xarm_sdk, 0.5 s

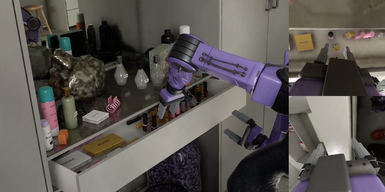R 487 -178 2, 93 0 36, 36 0 -93, 94. L 640 55 101, 43 -8 -90, -19 -98 0, 51. Camera -332 1196 786, 64 -67 -38, -74 -67 -7
right.set_servo_cartesian([487.4, -178.2, 2.4, -69.1, 0.0, -90.3])
right.set_gripper_position(846)
left.set_servo_cartesian([639.9, 55.4, 100.5, 180.0, -26.1, -11.0])
left.set_gripper_position(465)

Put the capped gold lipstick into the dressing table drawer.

right.set_servo_cartesian([487.4, -177.8, 2.5, -69.1, 0.0, -90.3])
left.set_servo_cartesian([621.8, 55.3, 205.4, 180.0, -26.1, -11.0])
left.set_gripper_position(661)
